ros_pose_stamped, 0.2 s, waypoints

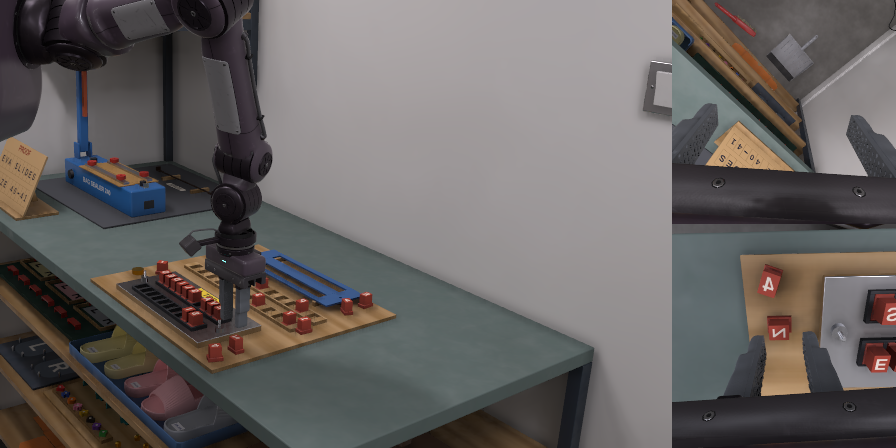R 62 -488 74, 0 0 -100, 64 77 0, 31. L 442 319 364, 0 0 -100, 0 100 0, 110. Base. Camera -1256 -801 683, 95 10 -31, 13 -99 5
right_pose: {position: {x: 0.0625, y: -0.4880, z: 0.0741}, orientation: {x: -0.340, y: -0.941, z: -0.001, w: 0.000}}
right_gripper: {position: 0.0308}
left_pose: {position: {x: 0.4419, y: 0.3194, z: 0.3643}, orientation: {x: 0.000, y: -1.000, z: -0.001, w: 0.000}}
left_gripper: {position: 0.1100}
base: {forward: 0.0000, left: 0.0000, turn_left: 0.000}

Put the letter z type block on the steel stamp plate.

right_pose: {position: {x: 0.0612, y: -0.4918, z: 0.0639}, orientation: {x: -0.371, y: -0.929, z: -0.002, w: 0.002}}
left_pose: {position: {x: 0.4422, y: 0.3192, z: 0.3643}, orientation: {x: 0.000, y: -1.000, z: 0.000, w: 0.000}}
base: {forward: 0.0000, left: 0.0001, turn_left: 0.000}
